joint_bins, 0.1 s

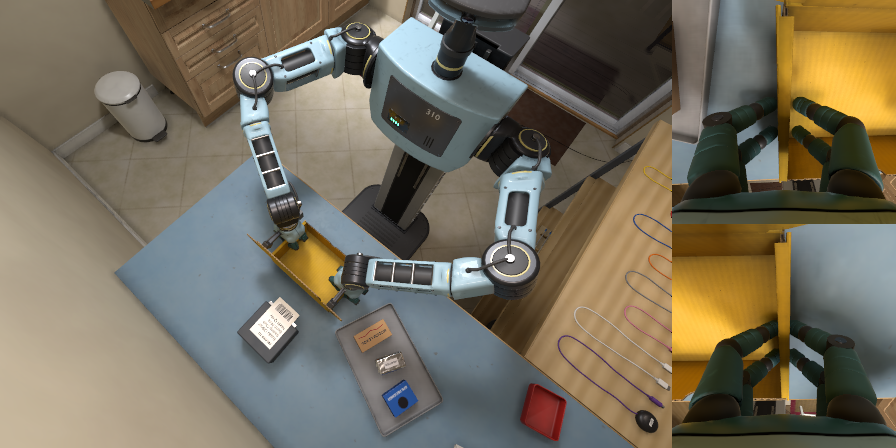R joints 92 28 -114 91 -88 67 -27, 484 -107 50, 0 0 -100, -1 -100 0, 2, tips 19 -9 130, 19 10 130, -19 10 130, -19 -9 130. L joints 96 29 -120 92 -84 60 -31, 485 116 44, 0 -5 -100, 0 -100 5, 14, tips 19 16 128, 19 -14 128, -19 -14 127, -19 17 129. Torso joints 724. Base. Camera 658 185 963, -30 -23 -93, -66 75 3

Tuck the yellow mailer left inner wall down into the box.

128 128 128 128 128 128 128 1 128 128 128 128 128 128 128 128 128 128 128 128 133 130 130 130 130 134 128 31 128 128 128 128 128 128 128 128 128 128 128 128 128 128 128 128
